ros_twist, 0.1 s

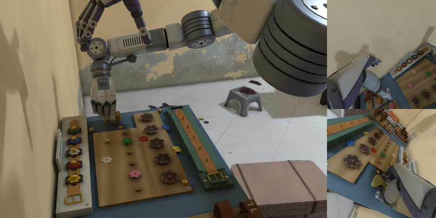R 651 -269 7, 1 0 -100, -7 100 -1, 5, tips 18 31 107, 19 58 109, 7 44 68, -10 41 61, -22 40 55. L 611 27 355, 0 0 -100, -100 0 0, 96, tips 15 12 123, 21 -106 124, 4 -106 125, -13 -107 122, -28 -104 102. Base. Camera 608 659 546, -12 -87 -48, -99 14 -1

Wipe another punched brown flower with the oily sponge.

right_twist: {linear: {x: -0.035, y: 0.079, z: 0.074}, angular: {x: 0.04, y: 0.00, z: -0.19}}
right_gripper: {position: 0.001}
right_thumb: {thumb_x: 0.000, thumb_y: 0.000, thumb_z: 0.000}
right_index: {index_x: 0.000, index_y: 0.000, index_z: 0.000}
right_middle: {middle_x: 0.000, middle_y: -0.001, middle_z: 0.014}
right_ring: {ring_x: 0.000, ring_y: 0.000, ring_z: 0.011}
right_little: {little_x: 0.000, little_y: 0.000, little_z: 0.000}
left_twist: {linear: {x: 0.000, y: 0.000, z: 0.000}, angular: {x: 0.00, y: 0.00, z: 0.00}}
left_gripper: {position: 0.096}
left_thumb: {thumb_x: 0.000, thumb_y: 0.000, thumb_z: 0.000}
left_index: {index_x: 0.000, index_y: 0.000, index_z: 0.000}
left_middle: {middle_x: 0.000, middle_y: 0.000, middle_z: 0.000}
left_ring: {ring_x: 0.000, ring_y: 0.000, ring_z: 0.000}
left_little: {little_x: 0.000, little_y: 0.000, little_z: 0.000}
cmd_vel: {linear: {x: 0.000, y: 0.000}, angular: {z: 0.00}}
